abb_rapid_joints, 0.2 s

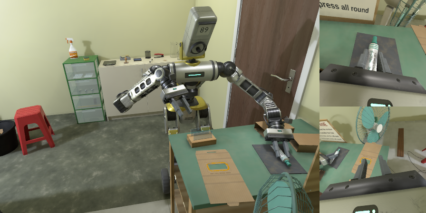R joints 63 44 -38 121 -125 83 33, 513 -145 242, 74 35 -57, 42 -91 0, 34. L joints 25 49 -27 101 -142 46 19, 584 290 22, 81 -18 -55, -21 -98 0, 29. Torso joints 339. Base. Camera 1251 -310 638, -90 7 -44, 10 99 -4
T_ROB_R: MoveAbsJ [63.3,44.4,-37.7,121.4,-124.8,82.6,33.3], vmax, fine, tool0;
T_ROB_R: g_MoveTo 33.9;
T_ROB_L: MoveAbsJ [25.1,48.6,-26.9,101.1,-141.9,46.2,19.4], vmax, fine, tool0;
T_ROB_L: g_MoveTo 28.5;
Set_torso [338.9];
Set_base [0.0,0.0,0.0];

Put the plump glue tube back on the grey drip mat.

T_ROB_R: MoveAbsJ [63.4,44.3,-37.7,121.3,-124.6,82.8,33.3], vmax, fine, tool0;
T_ROB_L: g_MoveTo 47.5;
